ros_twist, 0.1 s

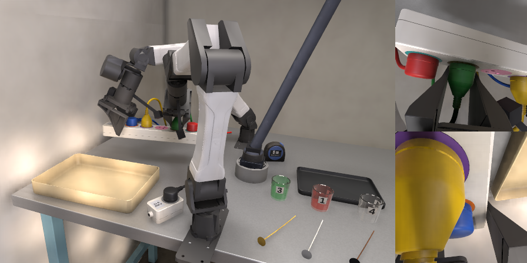R 436 36 101, 42 14 -90, -21 98 6, 62. L 258 -11 130, 24 -66 -71, 95 33 2, 34. Camera -68 803 424, 28 -90 -34, -95 -31 4

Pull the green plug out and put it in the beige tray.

right_twist: {linear: {x: 0.000, y: 0.000, z: 0.000}, angular: {x: 0.00, y: 0.00, z: 0.00}}
right_gripper: {position: 0.052}
left_twist: {linear: {x: 0.008, y: 0.000, z: -0.003}, angular: {x: -0.13, y: 0.34, z: -0.02}}
left_gripper: {position: 0.024}
